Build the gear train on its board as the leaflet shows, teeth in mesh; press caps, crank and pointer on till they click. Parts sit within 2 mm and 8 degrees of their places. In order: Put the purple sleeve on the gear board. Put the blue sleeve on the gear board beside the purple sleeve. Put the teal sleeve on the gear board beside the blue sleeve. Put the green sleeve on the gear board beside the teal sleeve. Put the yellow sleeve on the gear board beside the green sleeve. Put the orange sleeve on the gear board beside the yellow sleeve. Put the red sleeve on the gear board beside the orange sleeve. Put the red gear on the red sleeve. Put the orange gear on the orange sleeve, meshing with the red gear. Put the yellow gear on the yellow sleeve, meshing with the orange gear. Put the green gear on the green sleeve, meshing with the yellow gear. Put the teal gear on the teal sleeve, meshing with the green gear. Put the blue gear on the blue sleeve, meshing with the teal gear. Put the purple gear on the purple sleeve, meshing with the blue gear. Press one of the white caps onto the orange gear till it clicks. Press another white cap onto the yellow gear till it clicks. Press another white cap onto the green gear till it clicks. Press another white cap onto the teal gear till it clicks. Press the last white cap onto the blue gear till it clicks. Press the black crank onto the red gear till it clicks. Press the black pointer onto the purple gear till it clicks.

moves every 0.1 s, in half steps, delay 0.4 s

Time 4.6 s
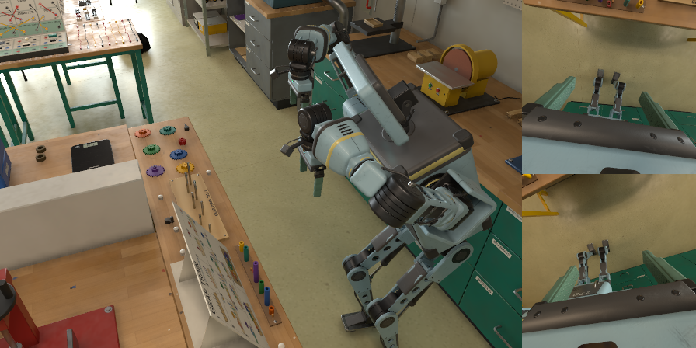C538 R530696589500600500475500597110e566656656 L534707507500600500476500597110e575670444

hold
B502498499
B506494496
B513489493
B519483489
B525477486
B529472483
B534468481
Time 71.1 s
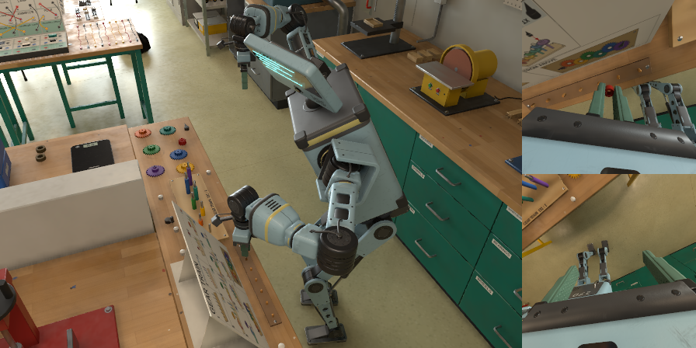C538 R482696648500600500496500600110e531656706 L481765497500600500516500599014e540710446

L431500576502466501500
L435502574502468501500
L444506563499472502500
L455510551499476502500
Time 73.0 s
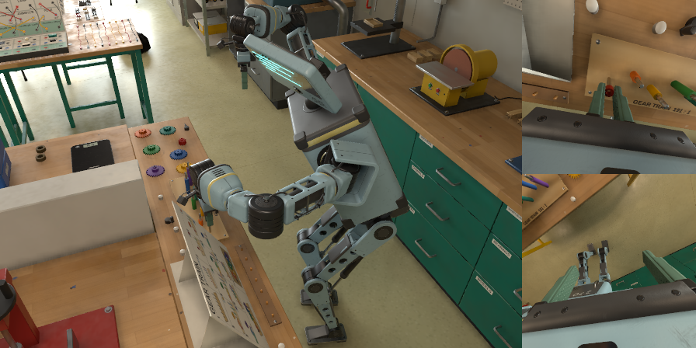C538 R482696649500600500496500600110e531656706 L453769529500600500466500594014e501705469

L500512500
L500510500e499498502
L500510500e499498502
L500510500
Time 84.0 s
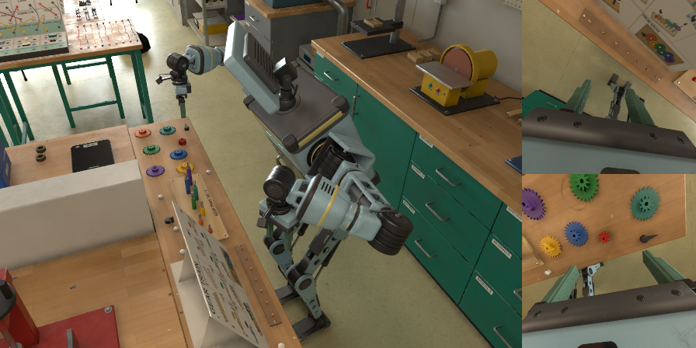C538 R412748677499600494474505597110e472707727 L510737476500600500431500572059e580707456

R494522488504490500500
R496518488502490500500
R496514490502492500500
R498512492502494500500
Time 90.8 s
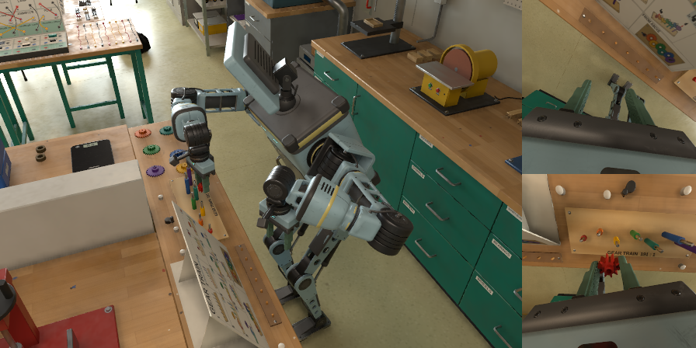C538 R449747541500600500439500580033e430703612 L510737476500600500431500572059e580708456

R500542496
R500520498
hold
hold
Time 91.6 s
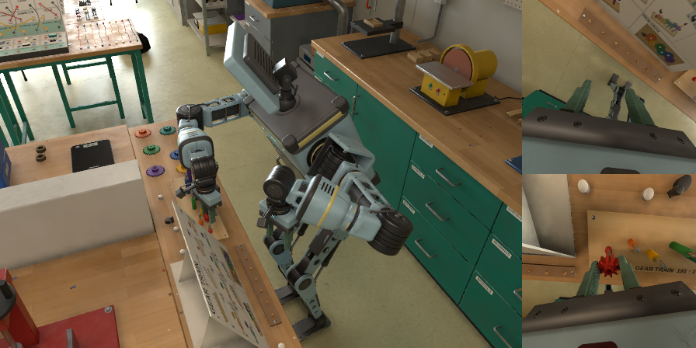C538 R453765529500600499438501578033e434712604 L510737476500600500431500572059e580708456

R498512498
R500510498
R500510498
R500510498
R500512498
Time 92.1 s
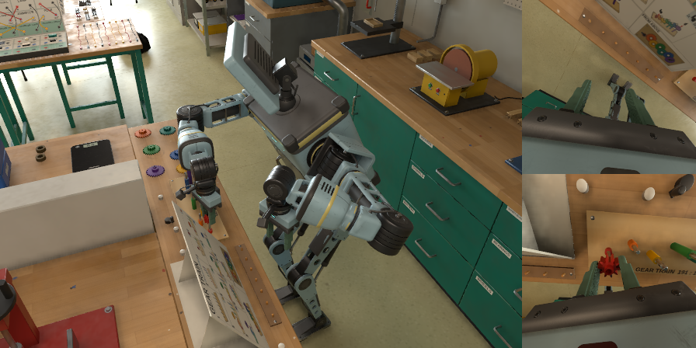C538 R453767529500600500438500578033e434713604 L510737476500600500431500572059e580708456

R500512500
R500510500
R500510500
R500512500
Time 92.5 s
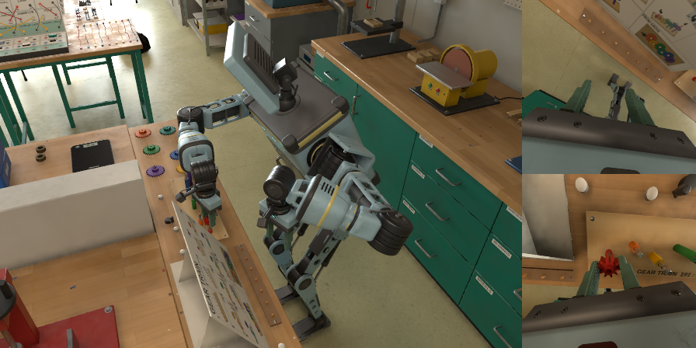C538 R453769528500600500438500578033e434714603 L510737476500600500431500572059e580708456

R500512500
R500510500
R500510500
R500510500
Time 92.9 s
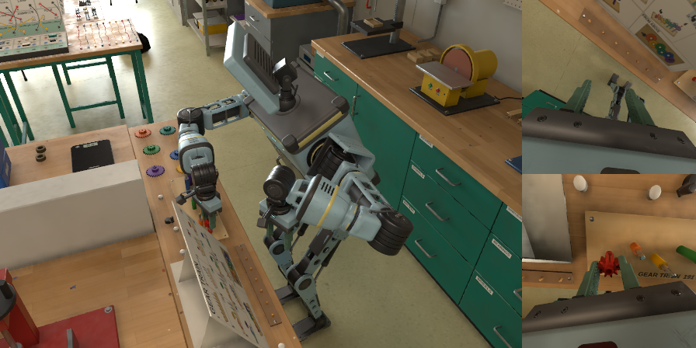C538 R453772528500600500438500578033e434715603 L510737476500600500431500572059e580708456

R500510500
R500510500
R500512500
R500512500
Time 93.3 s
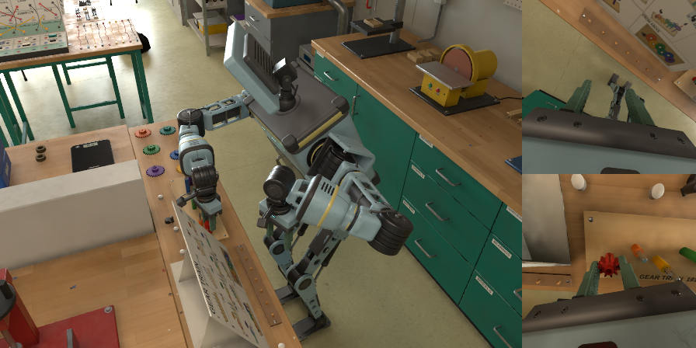C538 R453774528500600500438500578033e434716603 L510737476500600500431500572059e580708456

R500508500
hold
hold
R500502500500500500515
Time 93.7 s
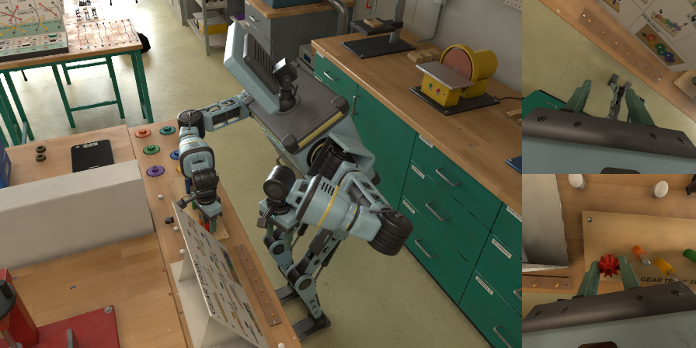C538 R453777528500600500438500578033e434718603 L510737476500600500431500572059e580708456

hold
hold
hold
R500480500
R500448500
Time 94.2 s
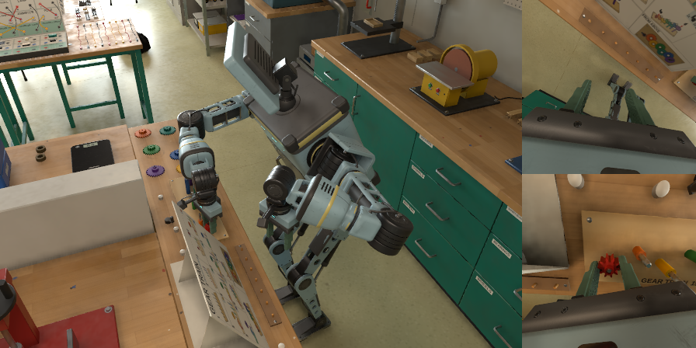C538 R453777528500600500438500578047e434718603 L510737476500600500431500572059e580708456

R496420506500502500500
R492406516500504500500
R482408534500508500500
R468426558500512500500
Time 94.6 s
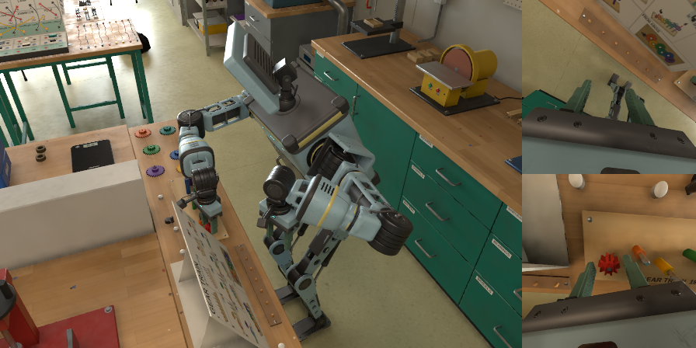C538 R453772528500600500438500578048e434715603 L510737476500600500431500572059e580708456

R454450580500518498500
R448472592502522498500
R448490594502522500500e466494596
R448500594500522500500e472496598
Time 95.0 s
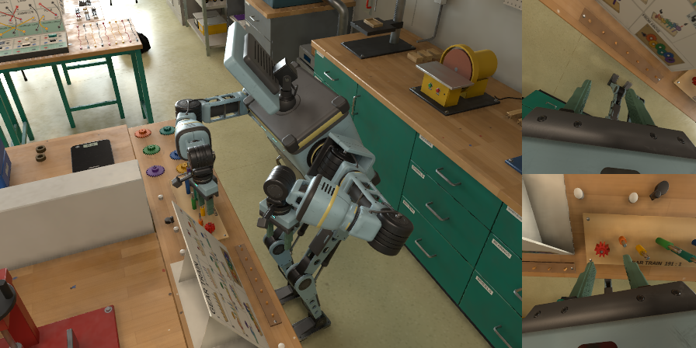C538 R449753535500600500443500582048e430706610 L510737476500600500431500572059e580708456

R446506596500522500500
R446510596502522500500
R446512594502522500500
R446512594500522500500
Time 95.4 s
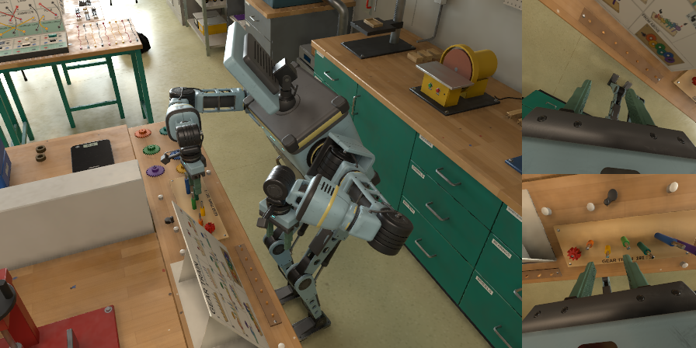C538 R437750555500600500457500590048e423704631 L510737476500600500431500572059e580707456

R448512594500522500500
R448512596502524500500
R446512594502524500500e514506588
R446512594500522500500e520504586
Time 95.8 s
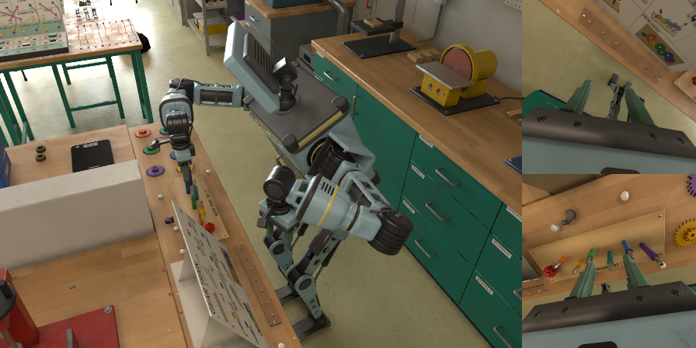C538 R426752576500600500472500596048e420707653 L510737476500600500431500572059e580707456

R446512594500522500500e524510584
R446510594500522500500e528508580
R448514594500522498500
R448510594500522500500
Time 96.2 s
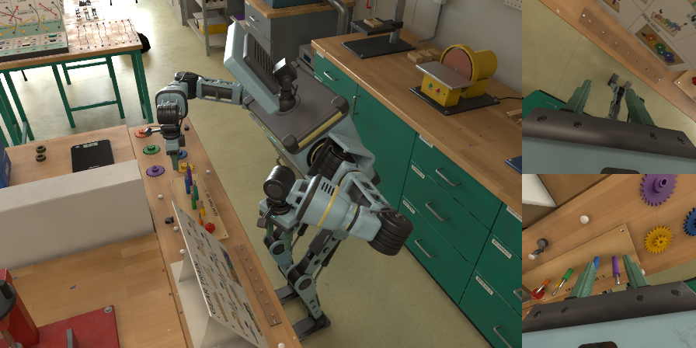C538 R414755596500600500489500599048e423709673 L510737476500600500431500572059e580708456

R448512594502522500500
R446512594502522500500
R446512594500522500500
R446512594500522500500
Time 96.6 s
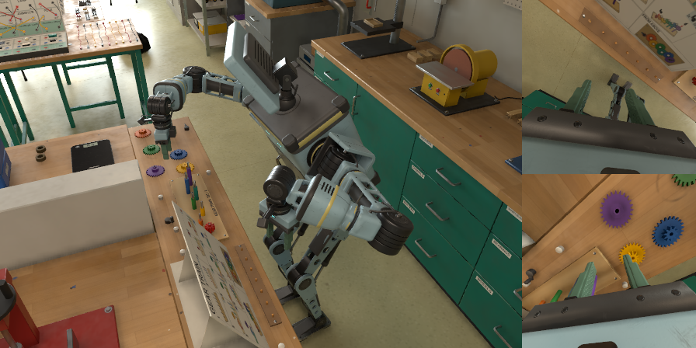C538 R403757617501600500506500600048e430711689 L510737476500600500431500572059e580707456

R446512594500522502500e528500538
R444512594500522502500e524498530
R446512592500522500500
R446512592500522500500
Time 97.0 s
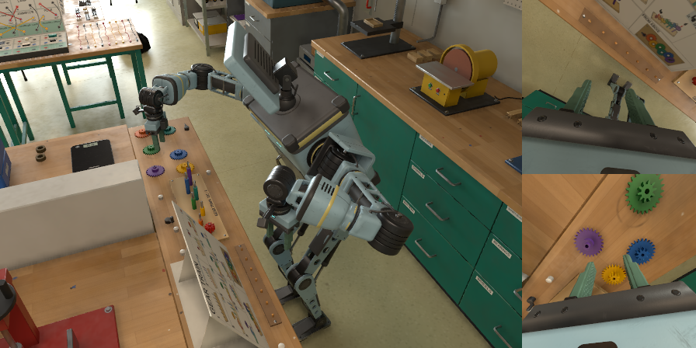C538 R391760637501600500522500598048e436714699 L510737476500600500431500572059e580707456

R446514594500524500500
R446512596500524502500
R446512594502522502500
R446514594502522500500
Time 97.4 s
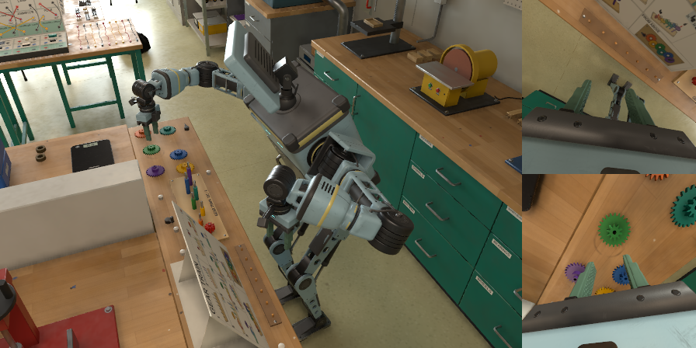C538 R379763658501600500538500593048e440714704 L510737476500600500431500572059e580707456

R448520586500520500500
R452528580500518502500
R464534560500514502500
R478536534502510502500
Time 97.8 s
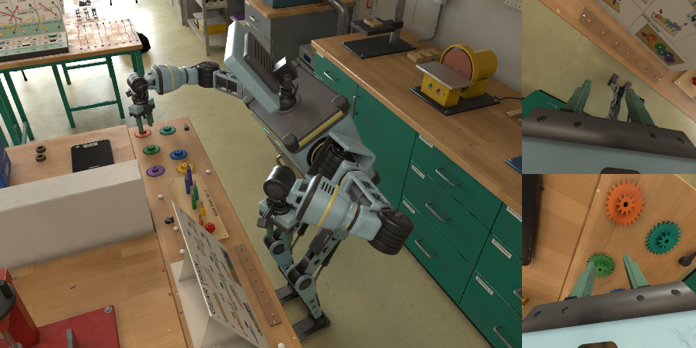C538 R369765676501600500551500586048e441715705 L510737476500600500431500572059e580707456

R490528514
R496514504
R498504500500500500500
R500500498
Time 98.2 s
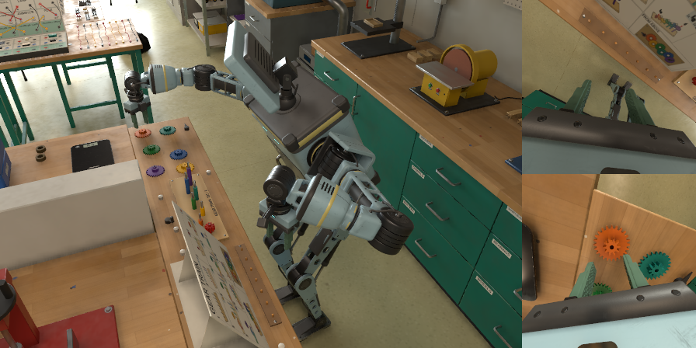C538 R360772691500600500562500578048e437717700 L510737476500600500431500572059e580707456

hold
R500498502500496500500
R500498510500488500500
R500510510500484500500
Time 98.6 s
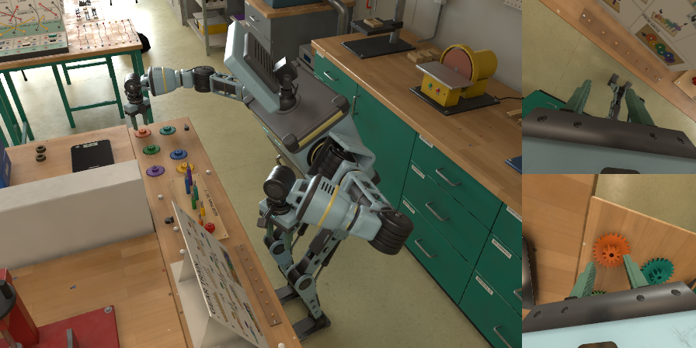C538 R360774692500600500562500578048e437718700 L510737476500600500431500572059e580707456

R500536508500482500500
R500548502500484500500e502508500
R500538500500488502500
R500518500
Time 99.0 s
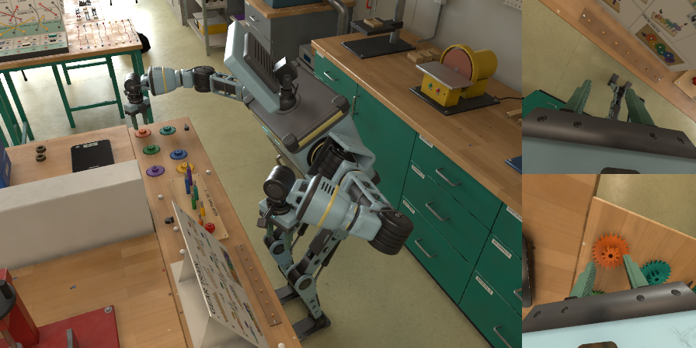C538 R360774693500600500557500582048e437718700 L510737476500600500431500572059e580707456

R500506500500498500500
hold
hold
R500500500500500500474
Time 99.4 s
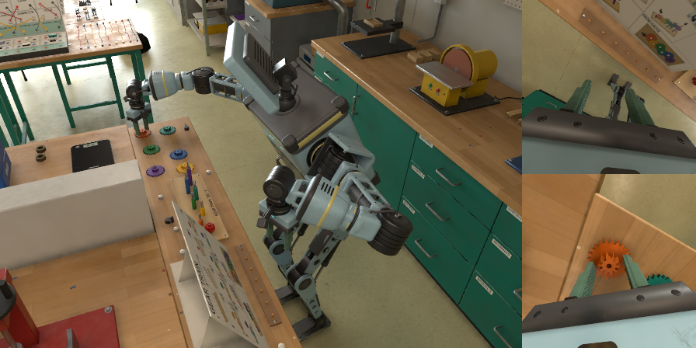C538 R360782694500600500549500587048e437719700 L510737476500600500431500572059e580708456

hold
hold
hold
hold
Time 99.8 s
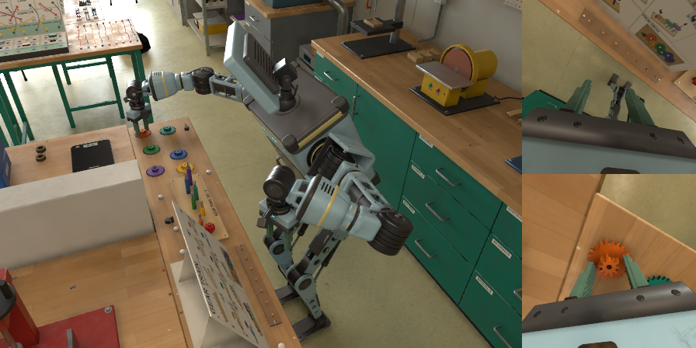C538 R360782694500600500549500587043e437719700 L510737476500600500431500572059e580708456

hold
R502474496500498500500
R506446490
R518424468500494500500
R530422446500490500500
R540432428500488500500
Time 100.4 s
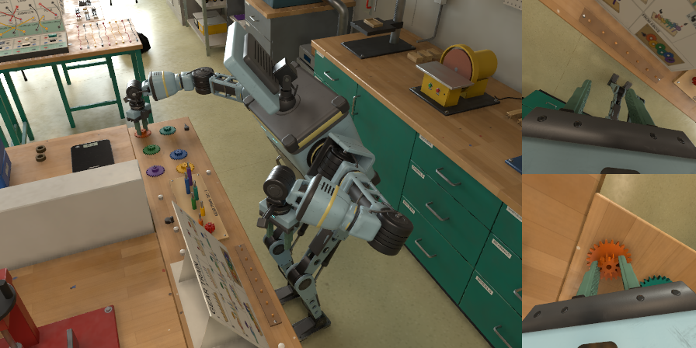C538 R360782694500600500549500587033e437719700 L510737476500600500431500572059e580708456

R548448416500486498500
R550464408500484498500
R552474404500484498500
R552480402500484498500
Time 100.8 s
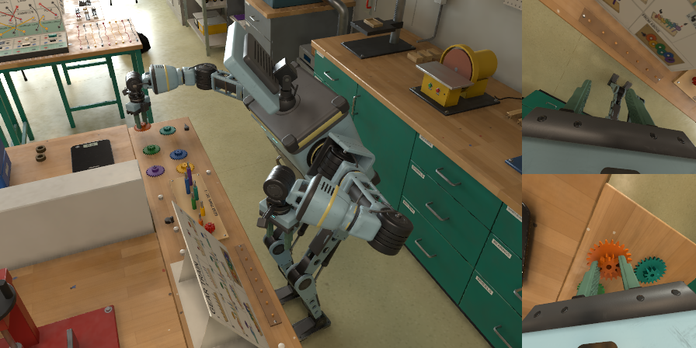C538 R364766685499600500544500590033e440714704 L510737476500600500431500572059e580707456

R554484400498484498500e494490492
R554486400498482500500
R554486400500482500500
R554490400500484498500
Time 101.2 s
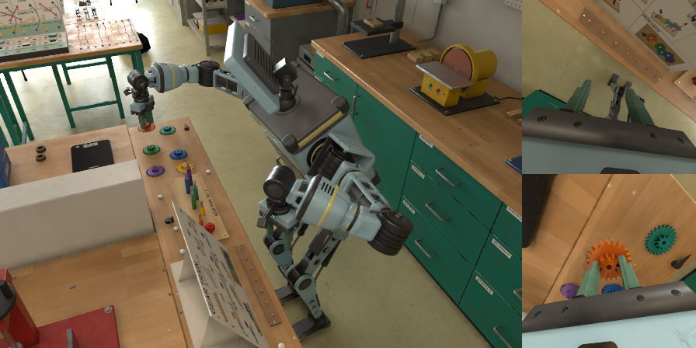C538 R375759666500600501533499594033e441714705 L510737476500600500431500572059e580708456

R552488400500484498500
R552488402500484500500
R552486402498484500500e470488454
R554486402498482498500e470482448
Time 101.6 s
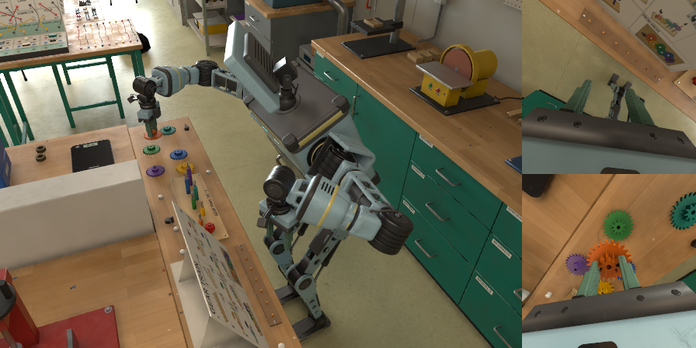C538 R385756647499600500523500597033e439712702 L510737476500600500431500572059e580707456

R552486402500482500500
R552486402500482500500
R552490404500484498500
R552486402500484500500
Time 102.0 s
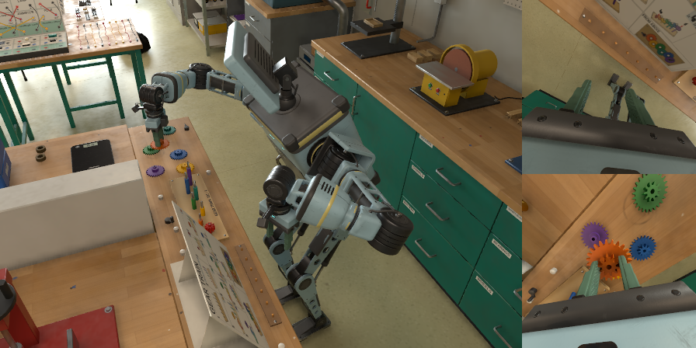C538 R398753623500600500509500600033e431710690 L510737476500600500431500572059e580708456

R552486400500484500500
R552486402498484500500e482480416
R552486402498482500500
R552486404500482500500
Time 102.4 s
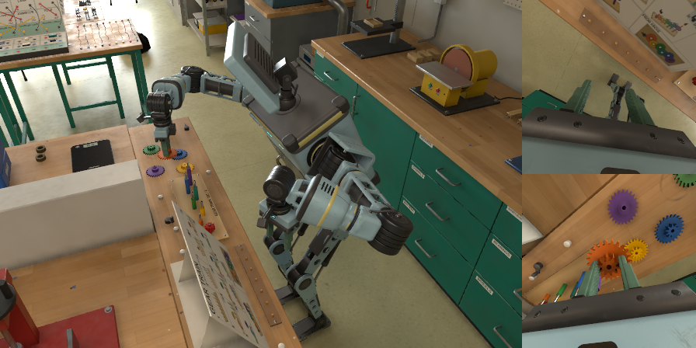C538 R409750602500600500497500600033e424708674 L510737476500600500431500572059e580707456

R552488402500484500500
R552490402498484500500
R552492402498484500500
R552500404500484500500
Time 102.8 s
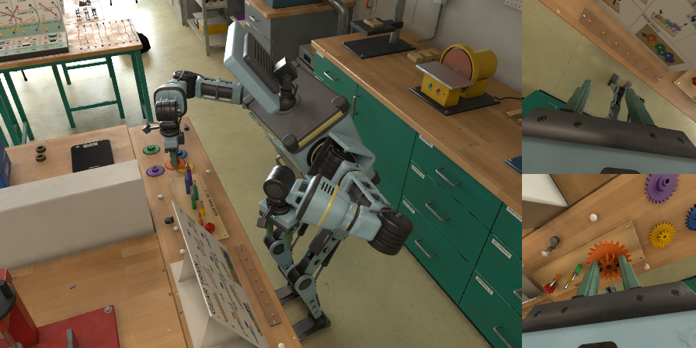C538 R420747581500600500484500599033e421704654 L510737476500600499431500572059e580707456

R552510402500484500500e522496402
R548528406498484500500e526502408
R544544416498486500500
R532562438498490500500
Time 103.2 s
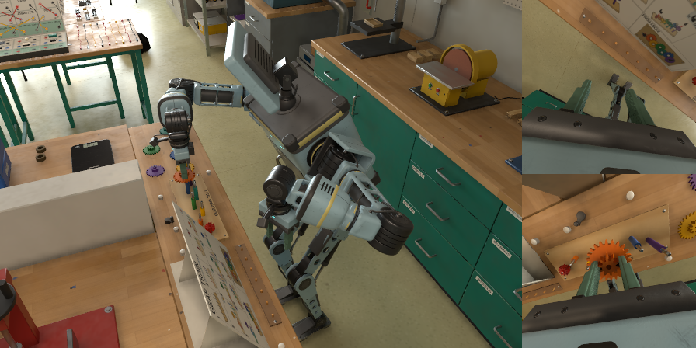C538 R430745562500600500474500596033e422703638 L510737476500600500431500572059e580707456

R518572464500494500500
R506560484498496500500
R502542496
R500520500
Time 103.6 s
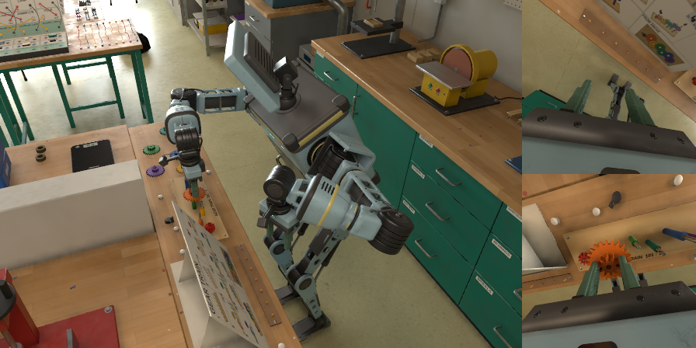C538 R442752540500600500462500592033e428706615 L510737476500600499431500572059e580707456

hold
hold
hold
R500502502
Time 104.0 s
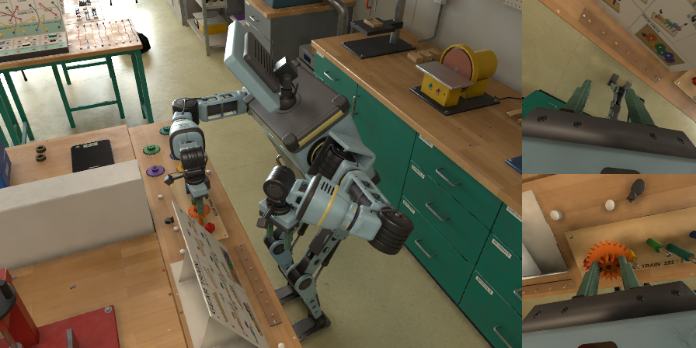C538 R444764537500600499460501591033e428711614 L510737476500600500431500572059e580707456

R500504502
R500508500
R500510500
R500510500
R500512500
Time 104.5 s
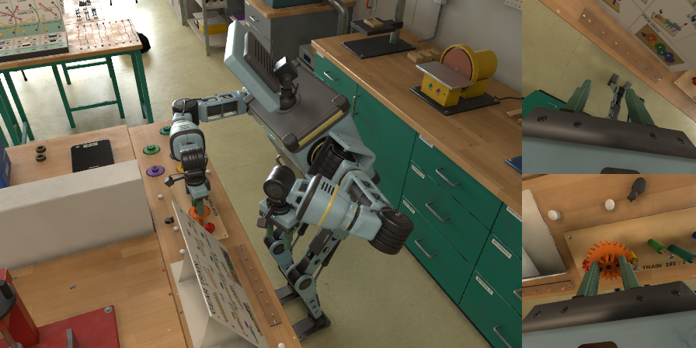C538 R444764537500600499460501591033e428711614 L510737476500600500431500572059e580707456

R500512500
R500512500
R500510500
R500510500
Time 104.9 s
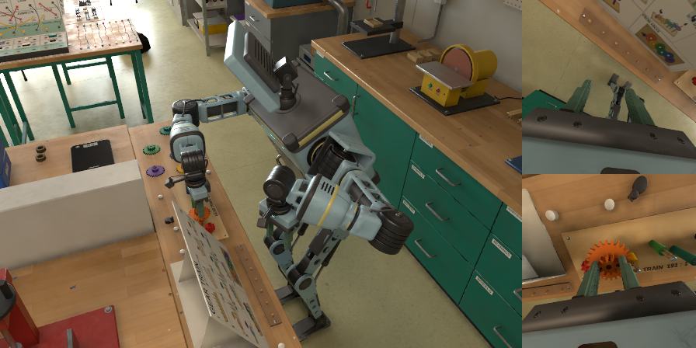C538 R444767537500600499460501591033e428712614 L510737476500600500431500572059e580707456

R500510500
R500512500
R500512500
R500512500
